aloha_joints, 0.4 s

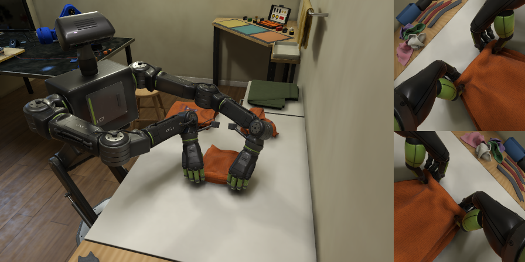R joints 85 -8 -95 79 59 -102 134, 473 101 19, 2 16 -99, 69 -71 -10, 4, tips 18 43 121, 21 63 126, 4 61 125, -13 57 122, -28 58 110. L joints 81 19 -79 36 111 -84 -70, 596 154 20, -14 9 -99, -5 99 10, 3, tips 18 -43 121, 22 -62 126, 4 -60 125, -13 -57 122, -28 -58 110. Torso joints 322. Base. Camera 993 -529 776, -53 63 -56, 77 64 -2
[1.419, 0.337, -1.382, 0.635, 1.933, -1.464, -1.220, 0.03, 0.018, -0.043, 0.121, 0.022, -0.062, 0.126, 0.004, -0.060, 0.125, -0.013, -0.057, 0.122, -0.028, -0.058, 0.110, 1.479, -0.136, -1.656, 1.380, 1.023, -1.777, 2.341, 0.04, 0.018, 0.043, 0.121, 0.021, 0.063, 0.126, 0.004, 0.061, 0.125, -0.013, 0.057, 0.122, -0.028, 0.058, 0.110, 0.322, 0.000, 0.000, 0.000]

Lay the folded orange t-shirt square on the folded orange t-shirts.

[1.444, 0.362, -1.371, 0.678, 1.929, -1.488, -1.186, 0.00, 0.019, -0.063, 0.112, 0.020, -0.044, 0.119, 0.005, -0.051, 0.121, -0.013, -0.054, 0.122, -0.028, -0.056, 0.110, 1.508, -0.141, -1.623, 1.388, 1.043, -1.811, 2.332, 0.00, 0.019, 0.064, 0.111, 0.020, 0.044, 0.120, 0.005, 0.052, 0.122, -0.012, 0.055, 0.122, -0.027, 0.057, 0.110, 0.322, 0.000, 0.000, 0.000]
